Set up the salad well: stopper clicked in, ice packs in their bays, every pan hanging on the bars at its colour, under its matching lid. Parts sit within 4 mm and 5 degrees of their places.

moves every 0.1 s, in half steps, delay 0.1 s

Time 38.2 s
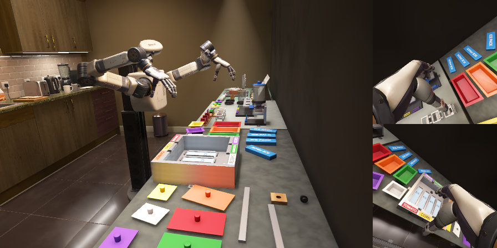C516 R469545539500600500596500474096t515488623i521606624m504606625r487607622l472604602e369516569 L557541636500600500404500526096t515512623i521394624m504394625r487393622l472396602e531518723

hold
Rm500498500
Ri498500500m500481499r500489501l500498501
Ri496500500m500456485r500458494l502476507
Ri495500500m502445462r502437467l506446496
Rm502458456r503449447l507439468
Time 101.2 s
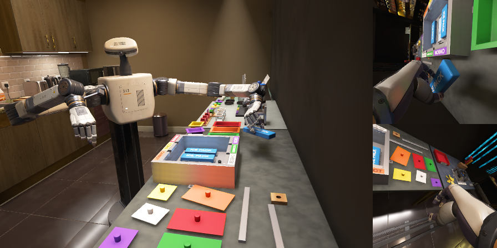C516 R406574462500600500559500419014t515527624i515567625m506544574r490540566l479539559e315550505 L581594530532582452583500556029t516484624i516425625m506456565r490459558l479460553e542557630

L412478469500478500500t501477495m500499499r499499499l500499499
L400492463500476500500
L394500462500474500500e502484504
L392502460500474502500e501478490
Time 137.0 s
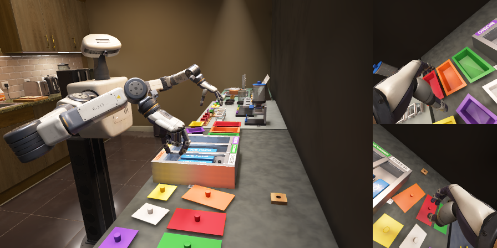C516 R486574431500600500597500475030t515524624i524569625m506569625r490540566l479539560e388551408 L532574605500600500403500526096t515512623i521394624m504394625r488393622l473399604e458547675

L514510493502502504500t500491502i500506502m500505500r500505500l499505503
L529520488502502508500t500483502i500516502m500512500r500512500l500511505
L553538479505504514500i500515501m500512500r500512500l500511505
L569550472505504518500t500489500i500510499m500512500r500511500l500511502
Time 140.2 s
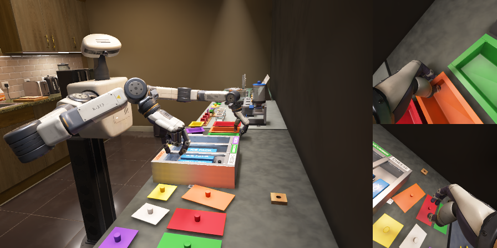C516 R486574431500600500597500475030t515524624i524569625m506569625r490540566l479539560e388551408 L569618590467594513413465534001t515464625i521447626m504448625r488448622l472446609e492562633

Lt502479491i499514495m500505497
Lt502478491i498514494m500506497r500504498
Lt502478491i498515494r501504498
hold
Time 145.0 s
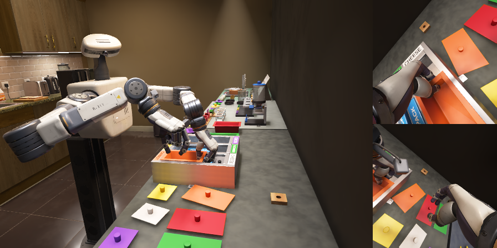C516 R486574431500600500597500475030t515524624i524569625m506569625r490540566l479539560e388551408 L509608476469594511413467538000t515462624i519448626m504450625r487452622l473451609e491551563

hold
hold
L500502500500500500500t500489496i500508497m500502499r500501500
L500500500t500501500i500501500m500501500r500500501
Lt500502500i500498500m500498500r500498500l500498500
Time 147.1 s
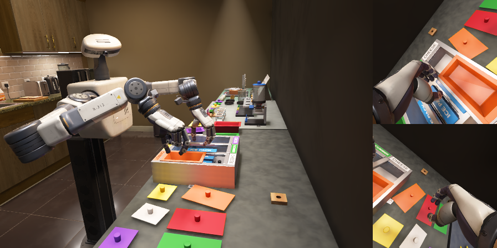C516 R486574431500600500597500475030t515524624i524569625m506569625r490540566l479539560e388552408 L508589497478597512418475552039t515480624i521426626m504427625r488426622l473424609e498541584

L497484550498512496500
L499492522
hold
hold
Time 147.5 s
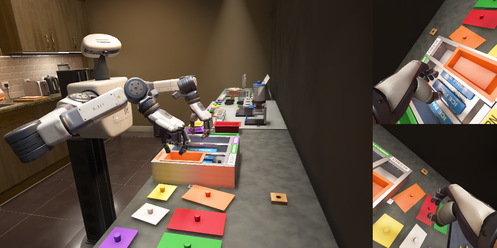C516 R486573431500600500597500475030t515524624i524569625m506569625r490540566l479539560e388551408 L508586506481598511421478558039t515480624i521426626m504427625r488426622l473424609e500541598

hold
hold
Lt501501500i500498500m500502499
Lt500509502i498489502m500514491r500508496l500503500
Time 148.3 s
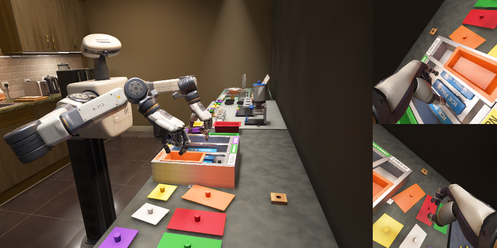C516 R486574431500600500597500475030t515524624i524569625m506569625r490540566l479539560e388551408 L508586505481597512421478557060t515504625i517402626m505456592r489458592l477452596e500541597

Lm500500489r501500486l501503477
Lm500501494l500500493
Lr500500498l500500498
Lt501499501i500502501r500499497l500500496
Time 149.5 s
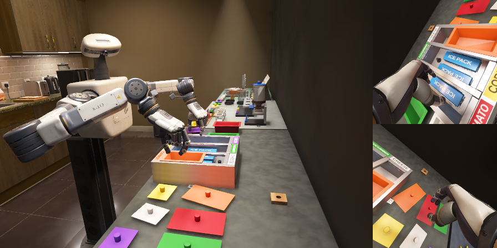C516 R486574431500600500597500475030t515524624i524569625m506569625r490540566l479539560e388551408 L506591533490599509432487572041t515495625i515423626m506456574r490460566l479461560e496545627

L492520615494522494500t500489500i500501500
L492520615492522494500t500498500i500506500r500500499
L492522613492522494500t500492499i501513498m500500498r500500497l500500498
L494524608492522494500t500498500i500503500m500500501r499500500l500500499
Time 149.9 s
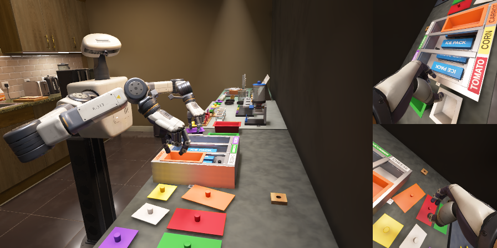C516 R486574431500600500597500475030t515524624i524569625m506569625r490540566l479539560e388551408 L504595557496600504444494583029t515486624i515426625m506456574r490460566l479461560e482549654

L494536582494518494500t500488499i500507499m500500498r500500499l500500499
L498554542496514496500t499500500i499492501m500500501r500500502l500500501
L501550510
L502526500
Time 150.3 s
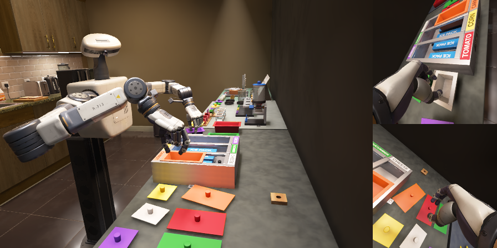C516 R485573431500600500597500475030t515524624i524569625m506569625r490540566l479539560e388551408 L503604571500600500454500589021t515479624i515429625m506457573r490460565l479461559e465551670

Lt500502500
hold
hold
L502524500500502500500e502498500
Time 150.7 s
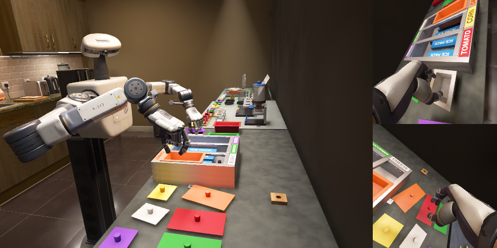C516 R486573431500600500597500475030t515524624i524569625m506569625r490540566l479539560e388551408 L503606571500600500454500589026t515482624i515424626m506457574r490460566l478461559e465552670

L502542500
L500532500
hold
L500502500
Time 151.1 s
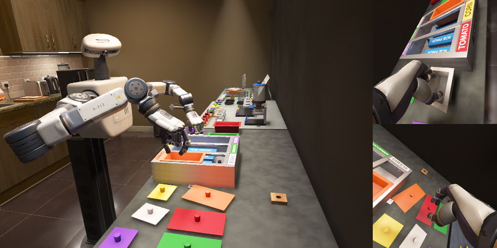C516 R486574431500600500597500475030t515524624i524569625m506569625r490540566l479539560e388551408 L503612571500600500455500589027t515482624i515424626m506457574r490460566l478461559e465553669

hold
hold
Lt498515500i505488500
hold
Li505488500
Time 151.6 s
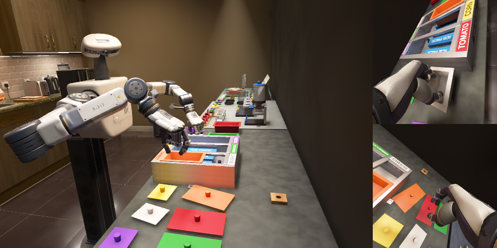C516 R486574431500600500597500475030t515524624i524569625m506569625r490540566l479539560e388551408 L504612571500600500455500589030t514484624i516422626m506457574r490460566l478461559e465553669

Lt499506500i503492500
Lt499510499i504488499
Lt498513499i504487499
Lt498516498
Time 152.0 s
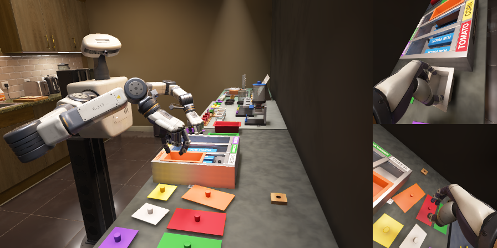C516 R486574431500600500597500475030t515524624i524569625m506569625r490540566l479539560e388551408 L503612571500600500455500589041t513491625i521415626m506457574r490460566l478461559e465553669

Lt496518498
Lt495519497i499486498
L500500502t494518497i497486498
hold
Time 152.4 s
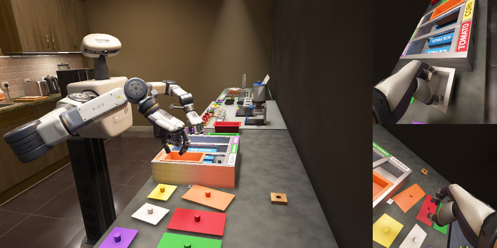C516 R486574431500600500597500475030t515524624i524569625m506569625r490540566l479539560e388551408 L503612571500600500455500589041t512493625i522417626m506457574r490460566l478461559e466553669

hold
hold
L502476500
L502448498
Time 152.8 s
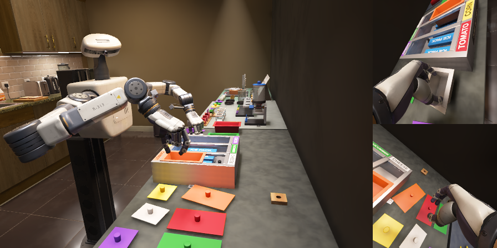C516 R486574431500600500597500475030t515524624i524569625m506569625r490540566l479539560e388551408 L503612571500600500455500589042t510494625i519417626m506457574r490460566l478461559e465553670

L500422496
L500408494
L501408486
L505416476
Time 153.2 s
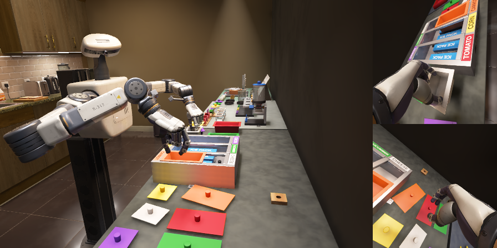C516 R486574431500600500597500475030t515524624i524569625m506569625r490540566l479539560e388551408 L504597570500600500455500589042t510494625i519417626m506457574r490460566l478461559e465549670

L506428466
Re500500500 L508440458e540476464
L511452447
L513462437
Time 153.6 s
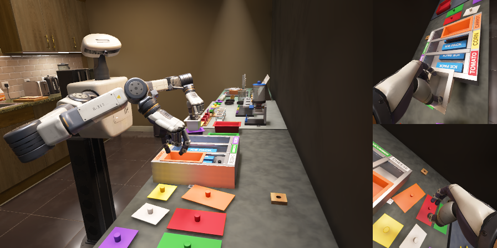C516 R486574431500600500597500475030t515524624i524569625m506569625r490540566l479539560e388551408 L505582564500600500455500589042t510494625i519417626m506457574r490460566l478461559e472545664

L514472427
L516482417
L517494407
L519502401e553490409
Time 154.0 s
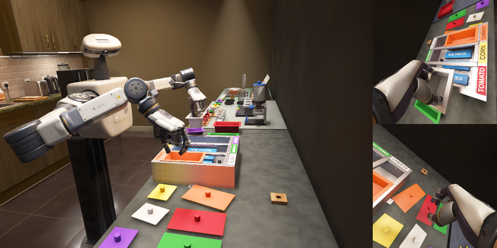C516 R486574431500600500597500475030t515524624i524569625m506569625r490540566l479539560e388551408 L508575549500600500455499589042t510494625i519417626m506457574r490460566l478461559e484542651

L518508397e547492407
L520508395e541494404
L520510395e535498400
L520510395e528500396
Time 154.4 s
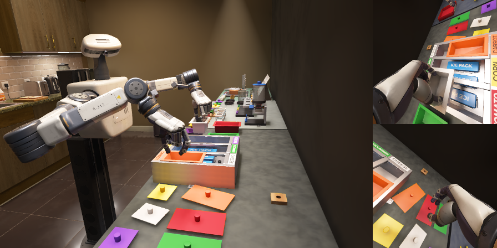C516 R486574431500600500597500475030t515524624i524569625m506569625r490540566l479539560e388551408 L512576530499600501455499589042t510494625i519417626m506457574r490460566l478461559e495540631

L518510395e521502399
L518510395e514502395
L520510395e506498397
L520508395
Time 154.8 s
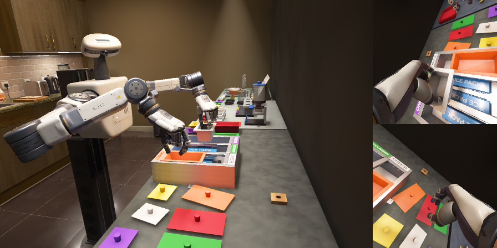C516 R486574431500600500597500475030t515524624i524569625m506569625r490540566l479539560e388551408 L517579505499600501455499589042t510494625i519417626m506457574r490460566l478461559e500540609

L520510395
L521510399
L517520411500502500500
L514526429
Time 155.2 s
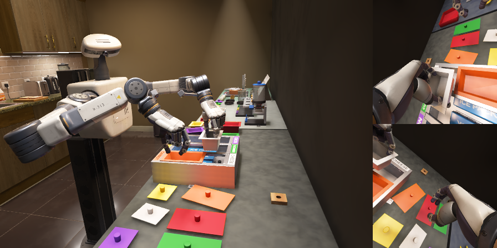C516 R486574431500600500597500475030t515524624i524569625m506569625r490540566l479539560e388551408 L521581483499600501455499589042t510494625i519417626m506457574r490460566l478461559e498541586

L510520459
hold
L502500502
hold
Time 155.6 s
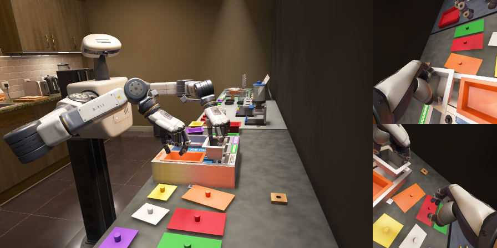C516 R486574431500600500597500475030t515524624i524569625m506569625r490540566l479539560e388551408 L523585473499600501456498590042t510494625i519417626m506457574r490460566l478461559e496543575

hold
L500528500498498500500
L500556502498496502500e502528506
L500570502498498502500e500534508
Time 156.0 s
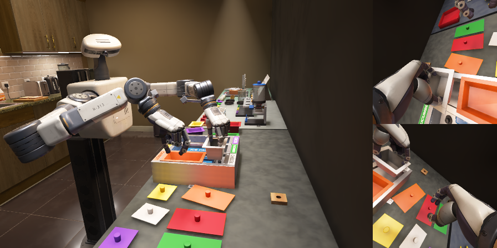C516 R486574431500600500597500475030t515524624i524569625m506569625r490540566l479539560e388551408 L523587473499600500455499589042t510494625i519417626m506457574r490460566l478461559e496545576

Re500498500 L502564502e500530504
L500550500
L500530500
L500512498
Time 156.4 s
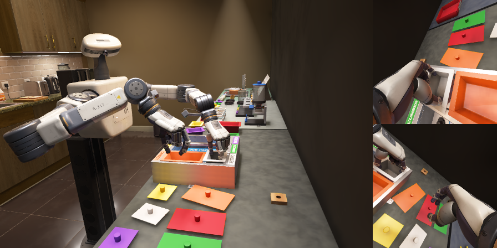C516 R486574431500600500597500475030t515524624i524569625m506569625r490540566l479539560e388551408 L523600474498600500455500589042t510494625i519417626m506457574r490460566l478461559e496551577

hold
hold
hold
Lt499502499i502507499
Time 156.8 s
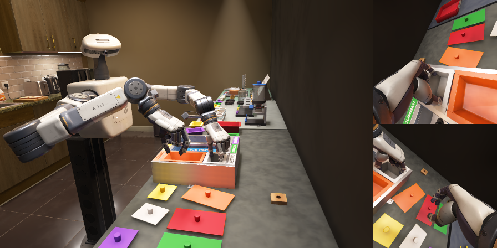C516 R486573431500600500597500475030t515524624i524569625m506569625r490540566l479539560e388551408 L523602473499600499455500589042t510494625i519417626m506457574r490460566l478461559e496552576

Lt501492499i503510499
hold
hold
hold
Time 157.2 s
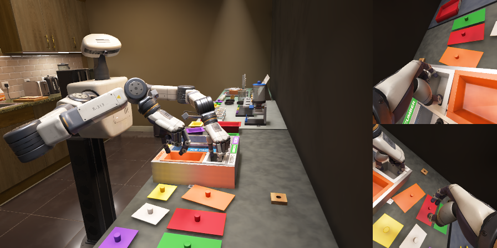C516 R486574431500600500597500475030t515524624i524569625m506569625r490540566l479539560e388551408 L523602473499600500455500589031t510487624i522427625m506457574r490460566l478461559e496552576

hold
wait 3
L503478510500498502500
L509456526502496502500
L523450555504492502500
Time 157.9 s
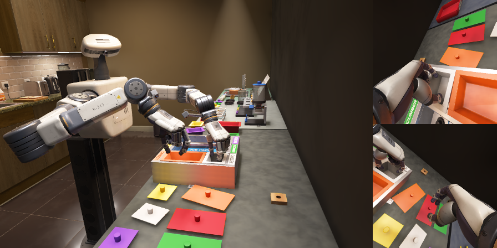C516 R486574431500600500597500475030t515524624i524569625m506569625r490540566l479539560e388551408 L524599475498600500454499589029t511486624i522427625m506457574r490460566l478461559e496551577

L532456580506488502500e517468563
L539460596506486504500e516472573
L537464594506488504500e510476576
L530470576504490504500e507480556
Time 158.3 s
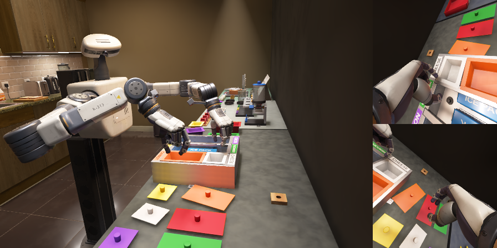C516 R486573431500600500597500475030t515524624i524569625m506569625r490540566l479539560e388551408 L530590492496600503446495584029t511486624i522427625m506457574r490460566l478461559e499545589

L521480555504492502500
L512488527
hold
hold
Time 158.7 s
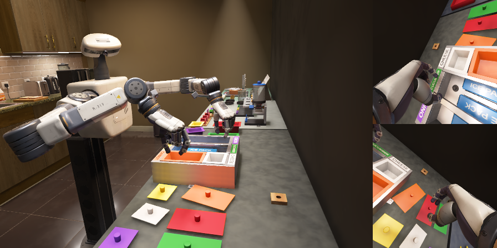C516 R486574431500600500597500475030t515524624i524569625m506569625r490540566l479539560e388551408 L534586502495600505443493582029t511486624i522427625m506457574r490460566l478461559e500543599

hold
hold
Lt500501501i500498501m500500501
Lt501506501i500490502m499499511r500500503l500500501
Lt502515501i500481502m498491532r499498527l501502514
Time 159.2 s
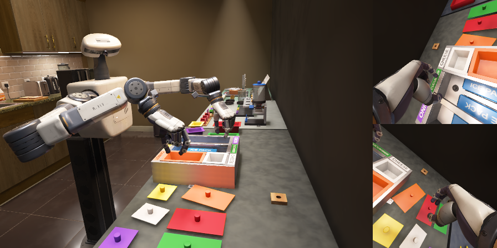C516 R486574431500600500597500475030t515524624i524569625m506569625r490540566l479539560e388551408 L534586502495600505443493582030t511486624i522427625m506457574r490460566l478461559e500542599

Lt504520500i499473499m498462547r496472551l499491538
Lt504520498m498441538r497446550l494459547
Li499488497m500447518r498437527l491438529
Li500495498l494449507
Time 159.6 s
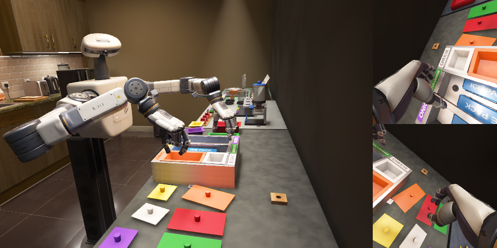C516 R486574431500600500597500475030t515524624i524569625m506569625r490540566l479539560e388551408 L534586502495600505443493582089t515508624i521398625m503412626r487424622l475439607e500542599

Ll498471493
Lr500494499l501489495
hold
L502502508500498502500t500486501i500514501m500510500r500509499l501509504
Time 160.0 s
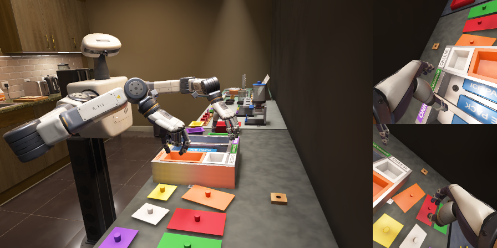C516 R486574431500600500597500475030t515524624i524569625m506569625r490540566l479539560e388551408 L534586502495600505443493582096t515512623i521395624m504394625r487394622l472397603e500542599

L509504526502496502500t500483501i500517501m500512500r500511500l500509505
L521506549504492502500t499485501i500515501m500512500r500511499l500510505
L532510576504490504500t499487500i500513500m500512500r500512500l500512502
L537512594504488506500t500486500i500513500m500512500r500512500
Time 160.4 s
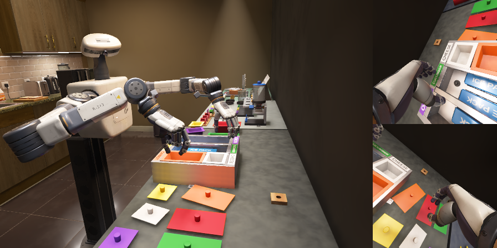C516 R486574431500600500597500475030t515524624i524569625m506569625r490540566l479539560e388551408 L537587509493600507440491579071t515495624i521412625m504407625r487406621l472408608e500543602

L540512602504486506500t500487500i500512500m500512500r500512500l500512500e494502570
Re500496500 L540514602506484504500t500491500i500505500m500512500r500512500l500503500e492496567
L542514602506484504500t500498500i500504500m500507500r500506500l500504500e489502563
Re502508500 L541514600506486506500t500498500m500505500r500505500l500504500e487504557
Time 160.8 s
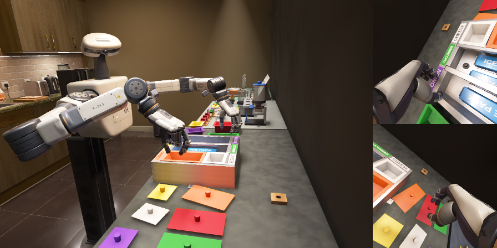C516 R486574431500600500597500475030t515524624i524569625m506569625r490540566l479539560e388550408 L545590530489599509432486572043t515481624i521424625m504422625r487422622l472420609e499543617

L542514602506486506500m499500500r500504500l500504500e487502553
L542514602506486506500t501489498i500506499m500503499e485502551
L542512602506486504500t500498500i500502500m500501500r500502500
L539512600506486504500t501489498i500506499m500505499
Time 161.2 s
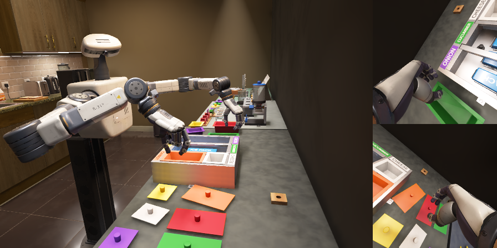C516 R486574431500600500597500475030t515524624i524569625m506569625r490540566l479539560e388551408 L552592549485598512426481565038t515479624i521427625m504425625r487426622l472424609e496544628

L540512602506484506500t500505501i500497501m500501501
L539514600504486506500
L542514602504486506500t499507501e490502529
L541512600504486506500i500499500e491498521
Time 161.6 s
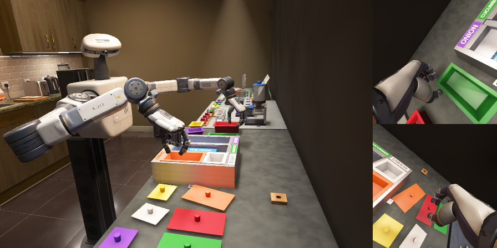C516 R486574431500600500597500475030t515524624i524569625m506569625r490540566l479539560e388551408 L561596573479597513420475555036t515478624i521427626m504427626r487426622l472424609e492546636

L541512600504486506500e495498514
L542514602504484506500
L542514602504484506500
L542512602504486506500
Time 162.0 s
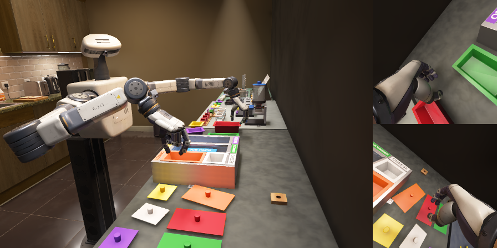C516 R486574431500600500597500475030t515524624i524569625m506569625r490540566l479539560e388551408 L568598592474596513416471546038t515480624i521427626m504427626r487426622l472424609e491546640

L541514600504486506500
L537518592504486506500
L528524571504490504500
L518526545504494502500
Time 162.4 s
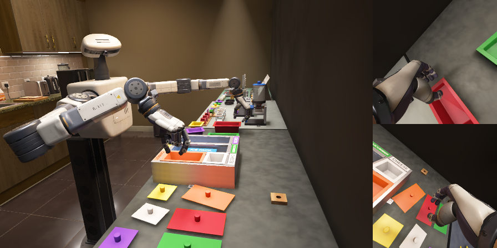C516 R486574431500600500597500475030t515524624i524569625m506569625r490540566l479539560e388551408 L576601613468594512414466536038t515480624i521427626m504427626r487426622l472424609e492548637

L509516522
hold
hold
L500528500t500496500i500504500m500505500r500504500l500503500
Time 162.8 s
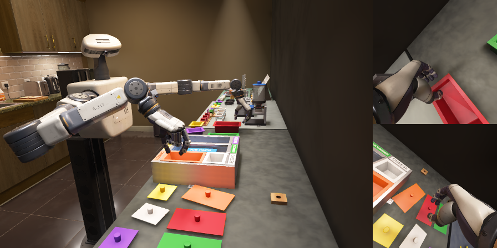C516 R486574431500600500597500475030t515524624i524569625m506569625r490540566l479539560e388551408 L578604619467593513413464534038t515480624i521427626m504427626r487426622l472424609e494549633

L500556502t500495500i500506500m500506500r500505500l500504500
L498568502t500495500m500506500r500505500l500504500
L498558500t500495500i500506500m500506500r500505500l500505500e498522498
L494536500t500496500i500506500m500506500r500505500l500505500e494510506
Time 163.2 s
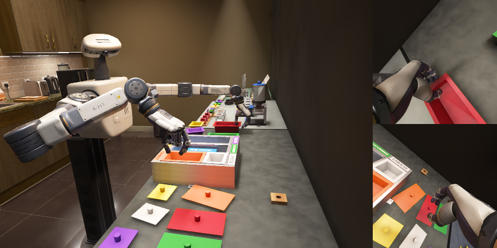C516 R486574431500600500597500475030t515524624i524569625m506569625r490540566l479539560e388551408 L578613620467593513413464534028t515475624i521432626m504432626r487431622l472428609e493553633

L494512500t500496500i500506500m500506500r500505500l500505500
L494502502t500496500i500506500m500506499r500505500l500506500
L496502502t500496500i500506500m500506499r500505500l500506500
Lt500496500i500506500m500506500r500505500l500506500
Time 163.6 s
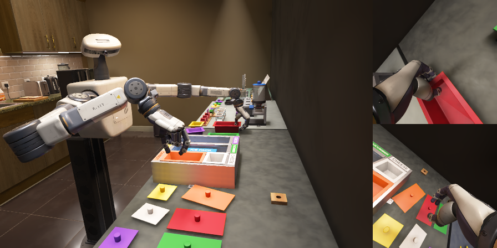C516 R486574431500600500597500475030t515524624i524569625m506569625r490540566l479539560e388551408 L577618620467593513413464534015t515470624i521440626m504441625r487438622l472435609e493555634

L498500500t500495500i500506500m500505500r500505500l500506500
Lt500495500i500506500m500505500r500505500l500506500
Lt500495500i500502500m500505500r500505500l501506500
Lt500495500r500506500l501505500
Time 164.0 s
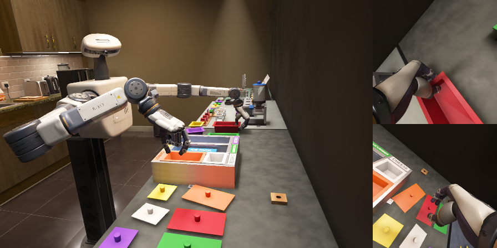C516 R486574431500600500597500475030t515524624i524569625m506569625r490540566l479539560e388551408 L577618620467593513413464534003t515465625i521446626m504447625r487444622l472443610e492555635

Lt500496498i499505498m500501499r500508500l501507500
Lt501488496i499510497m500502498
Lt502480492i499513495m500505497
Lt502478491i499513495m500506497r501504498
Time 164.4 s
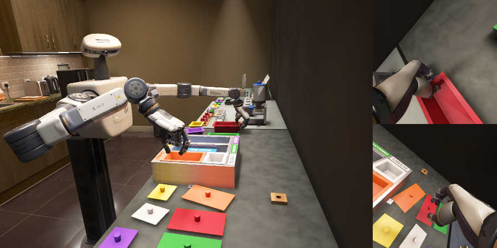C516 R486574431500600500597500475030t515524624i524569625m506569625r490540566l479539560e388551408 L577618620467593513413464534000t515463624i521448626m504448625r487451622l473450610e492555635

Lt502477490i499514494r501504498
Lt502478491
hold
hold
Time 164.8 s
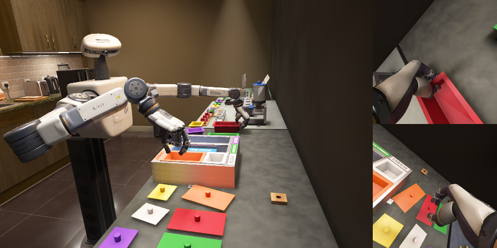C516 R486574431500600500597500475030t515524624i524569625m506569625r490540566l479539560e388551408 L577618620467593513413464534000t516462624i523449626m504450625r487452622l473451610e492555635

L500476500
L500450498
L495426490
L487418479
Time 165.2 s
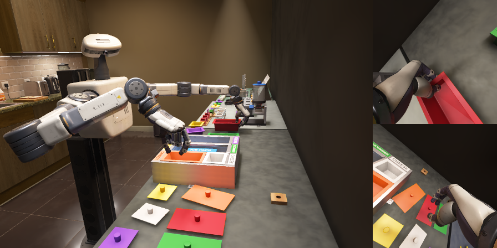C516 R486574431500600500597500475030t515524624i524569625m506569625r490540566l479539560e388551408 L577614620467594513413465534000t516463624i523449626m504450625r487452622l473451610e492553636

L476428459
L465448442500500504500e493472518
L456468424e491478515
L451480415
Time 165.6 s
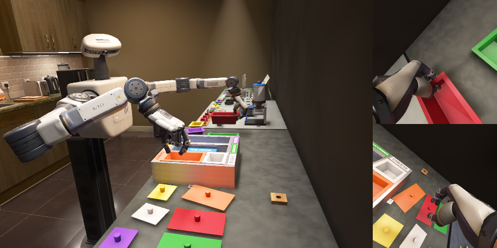C516 R486574431500600500597500475030t515524624i524569625m506569625r490540566l479539560e388551408 L571599610466593513413464534000t516463624i523449626m504450625r487452622l473451610e490546641

L447484407
L445484407
L445484407
L447484409500500502500e509484481
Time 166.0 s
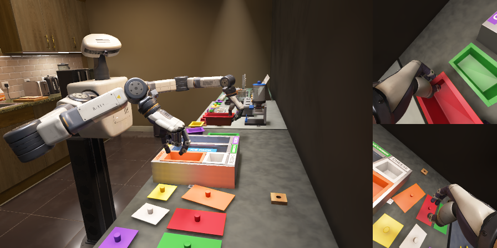C516 R486574431500600500597500475030t515524624i524569625m506569625r490540566l479539560e388551408 L560595591466593513413464533000t516463624i523449626m504450625r487452622l473451610e489545642

L447484407
L447484409502500504500
L445484407
L447484409
